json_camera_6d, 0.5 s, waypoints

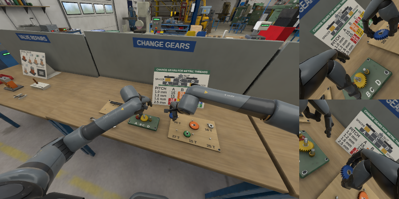R 149 98 634, 0 74 67, 2 -67 74, 47, tips 17 13 123, 26 75 125, 6 78 124, -13 42 57. L -29 69 655, -1 75 66, -51 57 -65, 96, tips 16 13 122, 29 -106 123, 6 -107 125, -13 -40 66. Base. Head 7 42. Camera 601, 0 -74 -67
{"right": {"position": [0.149, 0.098, 0.634], "rotation": [-1.000, -0.010, 0.015, 0.017, -0.672, 0.740], "gripper": 0.047, "thumb": [0.017, 0.013, 0.123], "index": [0.026, 0.075, 0.125], "middle": [0.006, 0.078, 0.124], "ring": [-0.013, 0.042, 0.057]}, "left": {"position": [-0.029, 0.069, 0.655], "rotation": [0.860, 0.346, -0.374, -0.509, 0.567, -0.648], "gripper": 0.096, "thumb": [0.016, 0.013, 0.122], "index": [0.029, -0.106, 0.123], "middle": [0.006, -0.107, 0.125], "ring": [-0.013, -0.040, 0.066]}, "base": [0.000, 0.000, 0.000], "head": [0.121, 0.734]}

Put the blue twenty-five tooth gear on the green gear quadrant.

{"right": {"position": [-0.026, 0.077, 0.656], "rotation": [-0.996, -0.062, 0.072, 0.095, -0.673, 0.734], "gripper": 0.032, "thumb": [0.018, 0.027, 0.122], "index": [0.025, 0.068, 0.124], "middle": [0.006, 0.070, 0.123], "ring": [-0.013, 0.041, 0.058]}, "left": {"position": [-0.199, 0.021, 0.734], "rotation": [0.972, 0.167, -0.167, -0.236, 0.645, -0.727], "gripper": 0.096, "thumb": [0.017, 0.012, 0.122], "index": [0.029, -0.106, 0.123], "middle": [0.006, -0.107, 0.124], "ring": [-0.013, -0.040, 0.066]}, "base": [0.000, 0.000, 0.000], "head": [0.124, 0.734]}
